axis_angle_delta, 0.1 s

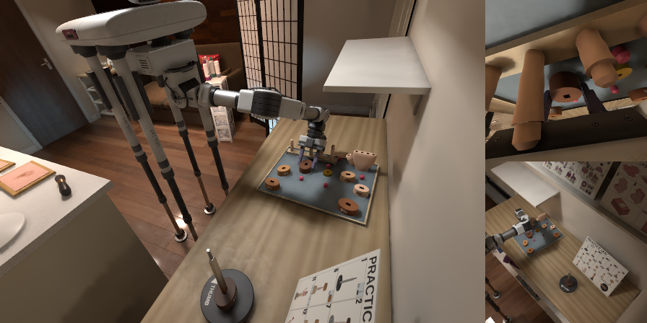R 662 228 32, 4 -60 -80, 100 7 0, 55. Base. Camera 1012 -512 680, -57 56 -60, 76 63 -14

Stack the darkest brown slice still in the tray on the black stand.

position: 0.0 -0.4 1.6; rotation: 0.59 0.78 0.22 0.1; gripper: 4.5
base: 0.0 0.0 0.0
